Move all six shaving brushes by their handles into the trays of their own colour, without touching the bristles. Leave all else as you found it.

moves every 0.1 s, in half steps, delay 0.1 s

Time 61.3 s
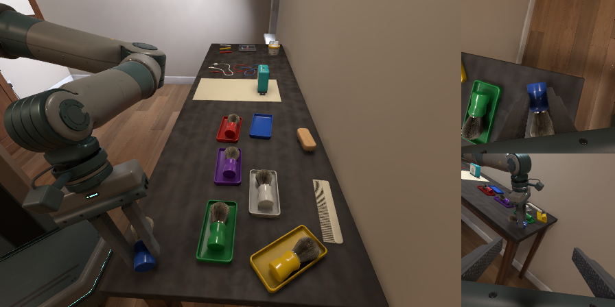C540 R390562250588531537545477414128e267596239 L461598299527594479407520469032e444547397

L538434587501512497500
L555460612499514498500
L563480621499516498500
L567492623500516500500
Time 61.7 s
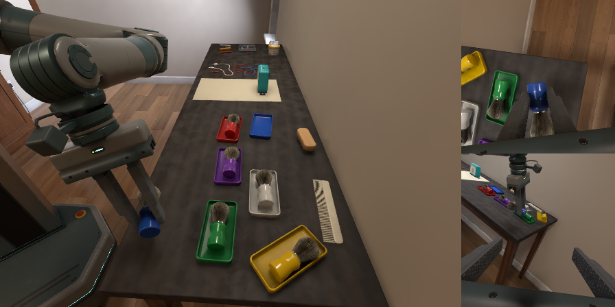C540 R390562250588531537545477414128e267596239 L467588313527594478406521475032e444542414

L568496620502516499500
L568498620502514499500
L569496622501514497500e471466605
L567496623501514497500
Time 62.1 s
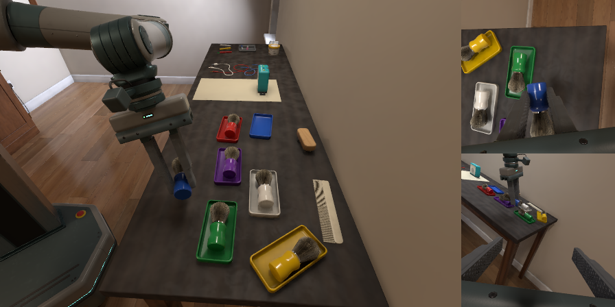C540 R390562250588531537545477414128e267596239 L478588330525594476404522483032e441539428

L567496623501516497500
L567496623499516498500
L569496622499516498500
L567496623501514497500
